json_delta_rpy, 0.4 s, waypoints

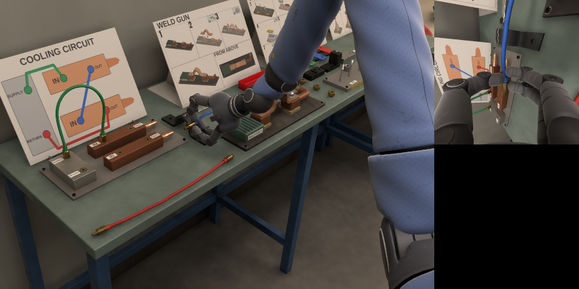R 529 -868 101, 66 -42 -62, -52 34 -79, 3, tips 0 -15 159, 15 7 162, -15 14 160. Base. Camera 362 337 856, 7 -83 -56, -99 -11 5

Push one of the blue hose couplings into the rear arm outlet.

{"arm": {"position": {"x": 64.8, "y": 19.7, "z": 14.9}, "rotation": {"roll": -30.1, "pitch": 3.2, "yaw": 10.9}, "grip": 0.00, "thumb": {"thumb_x": 0.0, "thumb_y": 17.3, "thumb_z": -10.8}, "index": {"index_x": 0.0, "index_y": -16.2, "index_z": -10.4}, "middle": {"middle_x": 0.0, "middle_y": -13.5, "middle_z": -7.4}}, "base": {"forward": 0.0, "left": 0.1, "turn_left": 0.0}}
